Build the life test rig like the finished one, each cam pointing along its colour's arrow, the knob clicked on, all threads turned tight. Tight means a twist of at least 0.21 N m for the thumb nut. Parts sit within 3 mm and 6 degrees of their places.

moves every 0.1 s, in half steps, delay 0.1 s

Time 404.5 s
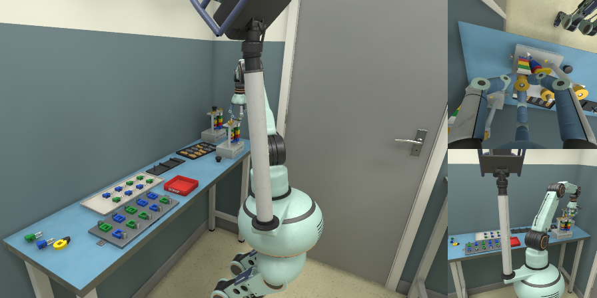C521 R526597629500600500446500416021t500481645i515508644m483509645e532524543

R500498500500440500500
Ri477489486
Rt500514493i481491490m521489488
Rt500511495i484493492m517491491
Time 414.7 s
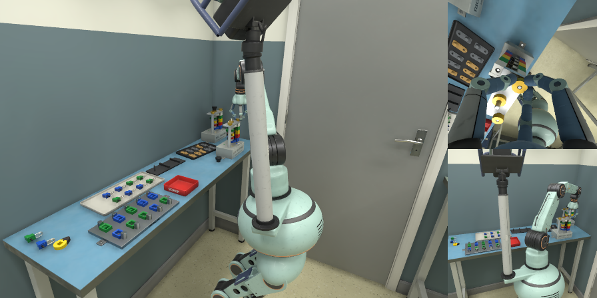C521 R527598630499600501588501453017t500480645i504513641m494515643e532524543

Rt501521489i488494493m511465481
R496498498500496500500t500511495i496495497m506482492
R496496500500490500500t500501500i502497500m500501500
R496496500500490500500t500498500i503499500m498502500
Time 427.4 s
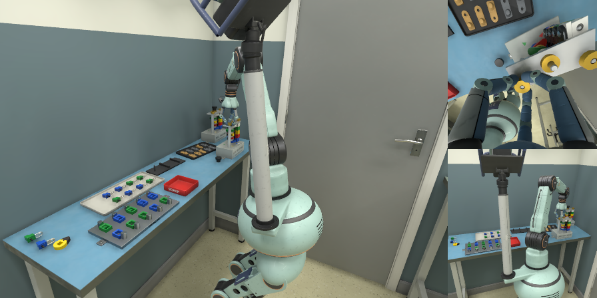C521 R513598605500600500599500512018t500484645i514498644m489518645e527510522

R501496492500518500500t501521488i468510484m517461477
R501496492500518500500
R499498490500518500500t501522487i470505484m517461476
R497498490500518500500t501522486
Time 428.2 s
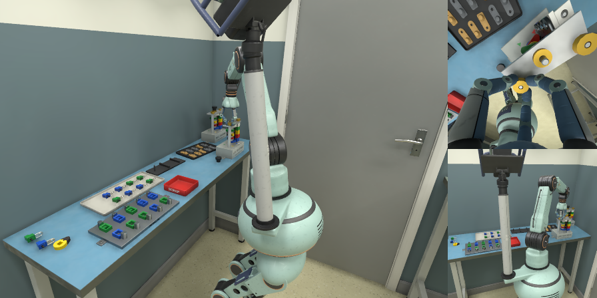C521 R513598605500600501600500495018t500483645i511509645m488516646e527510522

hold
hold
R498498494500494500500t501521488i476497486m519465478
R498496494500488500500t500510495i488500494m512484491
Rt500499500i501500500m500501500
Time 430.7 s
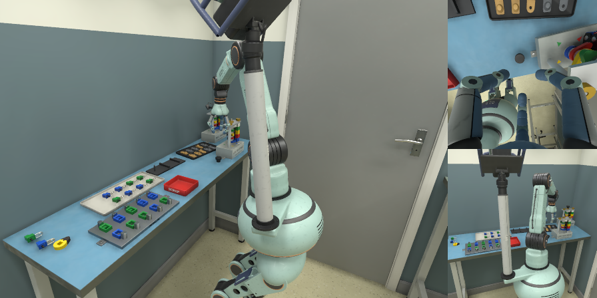C521 R499611586500600502592499539051t500466647i529517646m471517647e522508515

R500604500500476500500
R500576500500482500500
R500552500500488502500
R500532500
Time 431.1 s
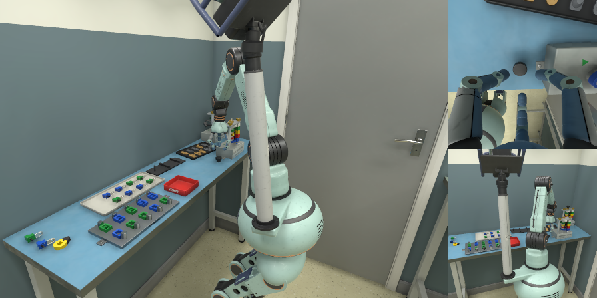C521 R498631586500600501584499554051t500466647i529517646m471517647e519513523

R502518500
R500510500
R500506500
hold
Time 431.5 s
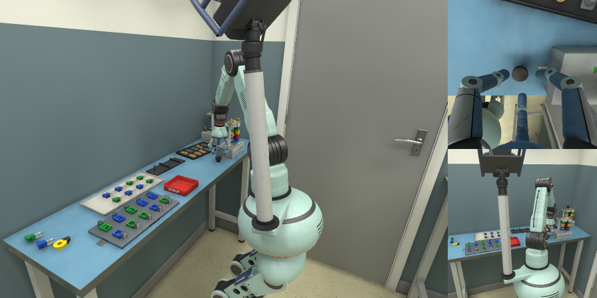C521 R499635586500600501584500555051t500466647i529517646m471517647e518514524

hold
hold
R498506498
R498516498
R498528496
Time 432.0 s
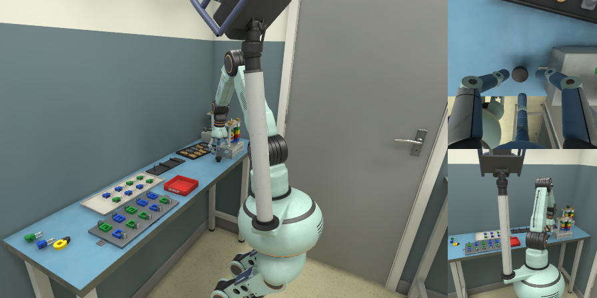C521 R498636586500600501584500555051t500466647i529517646m471517647e518514525

R496536494t500506500i496497500m506497500
R498532496t500512500i490494500m511494500
R500522500t500512500m511494500
Rt500505500i491495500m505497499
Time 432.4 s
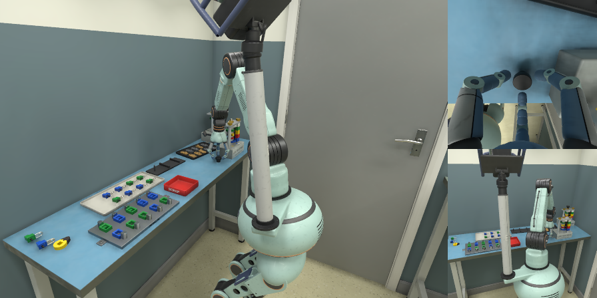C521 R498642586500600501584500555038t500474647i524514647m477514647e516517528

R500504500i496498500m501499499
Rt500504498i497498498m506496497
Rt500511496i490494495m514492494
Rt500516493i483490491m520488490
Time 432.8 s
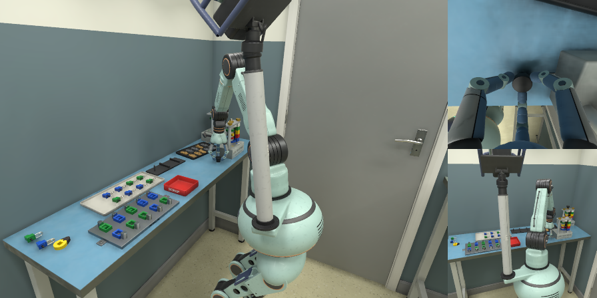C521 R498643586500600501584500555032t500476647i520512647m479512647e516517529

Rt500513495i486492494m516491493
R500498500
R500488500
R500474500i486492493m515490493
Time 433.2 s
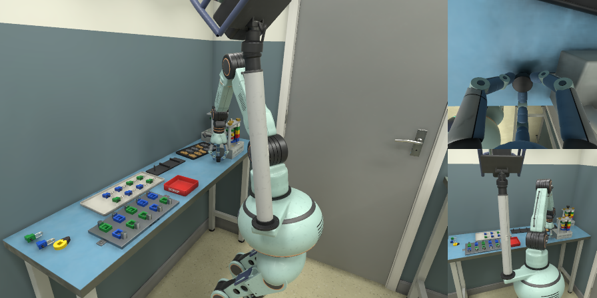C521 R498643586500600501584500555030t500478646i520512646m480512646e516517528

R500450500
R500426502
R500410502
R502402506498500498500t500513495m516489492
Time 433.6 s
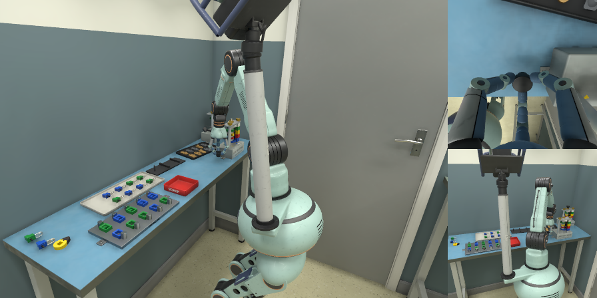C521 R498631586500600502584500555030t500478646i520512646m480512647e520511521

R505394510
R507394514t500514494i484490492m518488491
R509398517t500516493i482489490m520487489
R512402521t500517492i481489489
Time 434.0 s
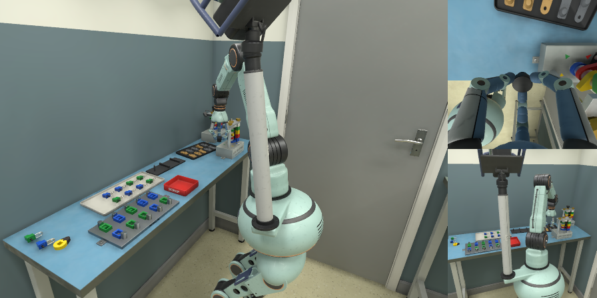C521 R499608588500600501584499555029t500478646i520511646m480512647e524506513

R516404531m520487489
R521410543i481489490
R530424558500502500500
R537438571
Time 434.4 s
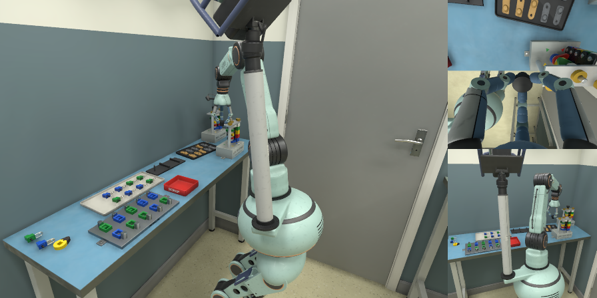C521 R503587595500600501584499555029t500478646i519511646m480512646e526506514

R542452579
R544462581
R542476573
R533492560
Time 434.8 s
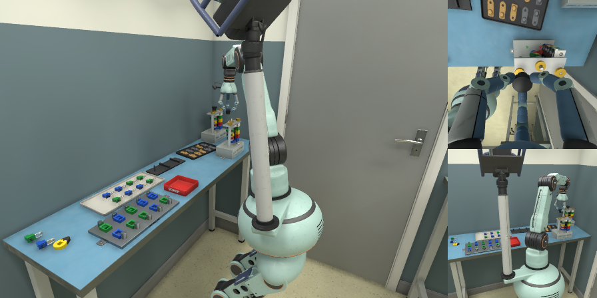C521 R512577612500600501584500554029t500478646i519511646m480512646e528513528

R519510537
R507524514t500514494i485490492m517489491
R500524502t500513495i487491494m515490493
R500518498t500512495i488492494m514490493
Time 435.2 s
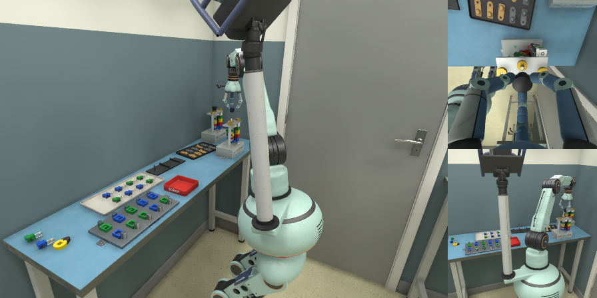C521 R516580618500600501584500554029t500478646i519511646m480512647e528515532

R500512500i487492494
R500506500
hold
hold
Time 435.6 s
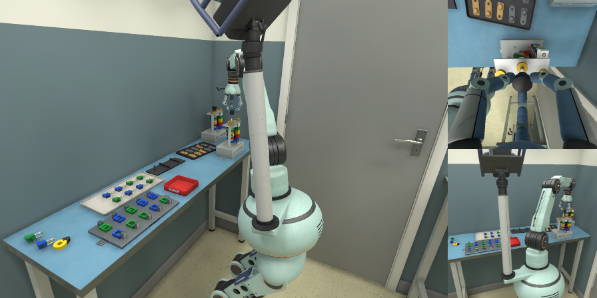C521 R516582618500600501584499554029t500478647i520511646m480511647e528515532

R500502500
R500506500
R498510500
R498512502
R498512502498500500500
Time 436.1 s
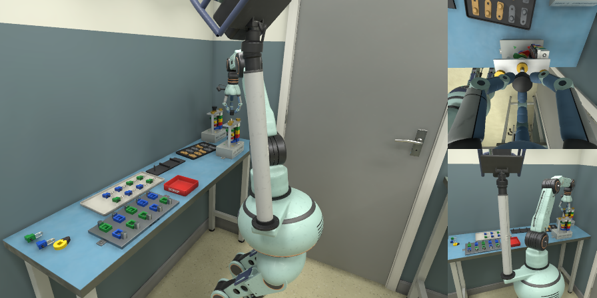C521 R515583618500600501584499554029t500478647i520511646m480511647e528516532

R500512500
R500510500
R500510500500498500500
R498510500
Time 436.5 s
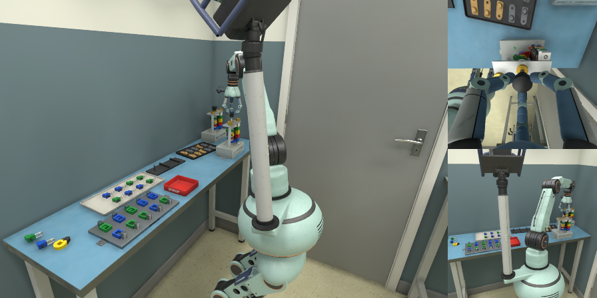C521 R515586618500600500584500554029t500478647i520511646m480511647e528516533

R498512500
R500512500
R500510500
R500510500
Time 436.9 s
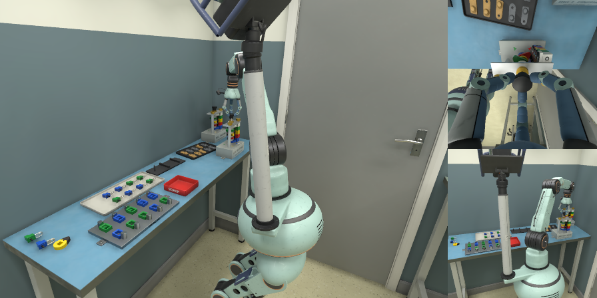C521 R515589618500600500583500555029t500478647i520511646m480511647e528516533

R500508500
hold
hold
R500502500
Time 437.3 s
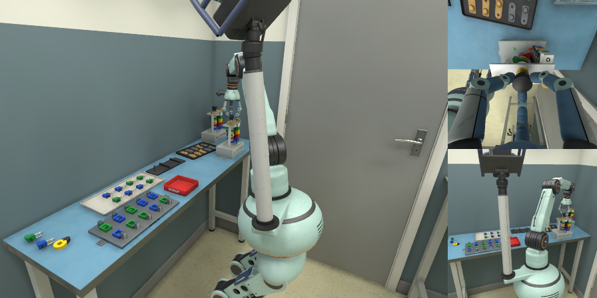C521 R515590618500600500583500555029t500478647i520511646m480511647e528517533

R500506500
R500508500
R500508500
hold
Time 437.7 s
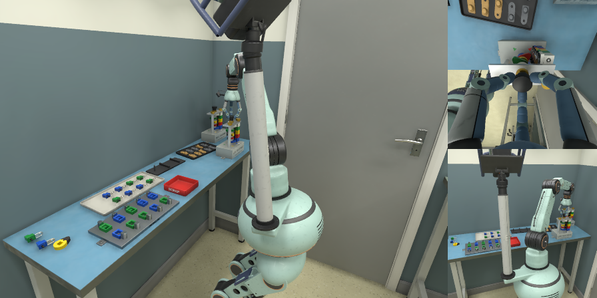C521 R515591618500600500584500555029t500478647i520511646m480511647e528517534

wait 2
R500504500t500518491i480487488m521486488
R500510500t500523488i475484484m527483483
R500514500t500525487i473483482m529482481
R500518500t500527485i470481479m532480478
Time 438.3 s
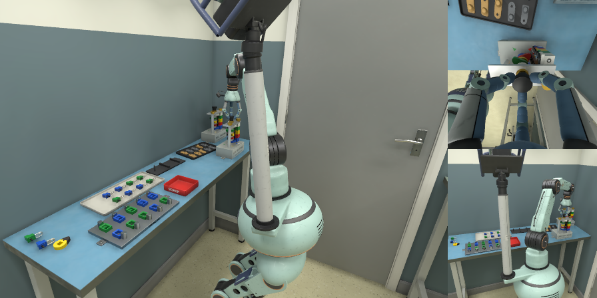C521 R515592618500600500583500555029t500478646i519511645m480511646e528517534

R500522502t500529483i467480475m534478474
R500524502t500530482i465480474m537478472
R500524502
hold
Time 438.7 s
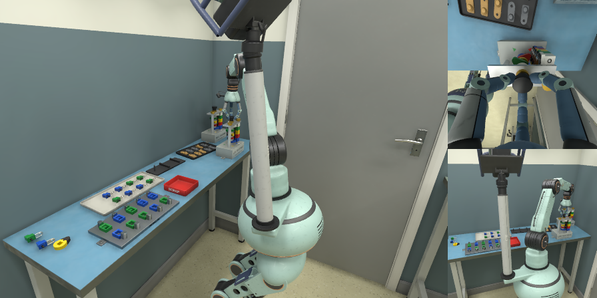C521 R515592618500600501583500555028t500479645i519512645m481512646e528517534

hold
R500516502
R500510502
R500504502
R500500502
R500500502
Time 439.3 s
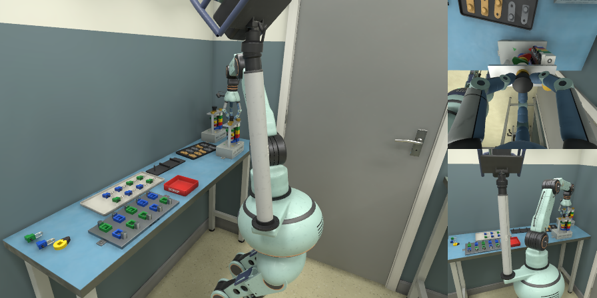C521 R515592618500600500583500555028t500479645i519512645m481512646e528517534

hold
hold
R500498502
R500496502
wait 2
Rt500516493i481488490m521487489
R500494502t500500499i499500500m501500500
Rt500498500i502501500m498501500
Rt500496500i503502500m497502500
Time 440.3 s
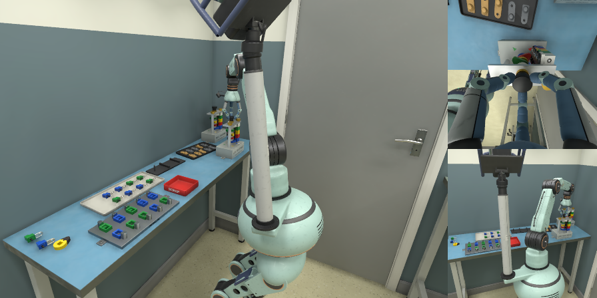C521 R515592619500600500583500555032t500476646i520512646m479513647e528517534

R500496500t500495500i505503500m495503499
R500496500t500493500i506503500m495503499
R500496500t500495501i504502501m496502500
R500496500t500498500
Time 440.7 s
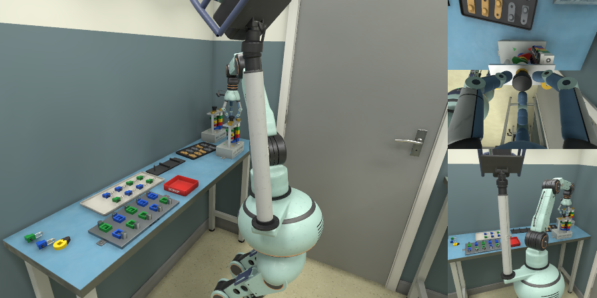C521 R515591619500600500583500555044t500470646i525515646m474516646e528517534

R500486500
R500472500m500499500
R504448498
R510430493
